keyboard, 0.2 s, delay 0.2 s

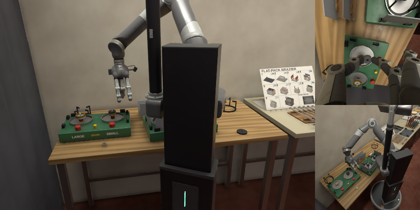R -223 429 1319, 0 100 -1, 28 -1 -96, 20, tips 0 -22 175, 30 107 171, 0 20 178, -30 95 176. Base. Camera 656, -1 36 93, 100 3 0

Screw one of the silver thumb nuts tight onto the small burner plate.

> a21 f27 w2 q4 x15
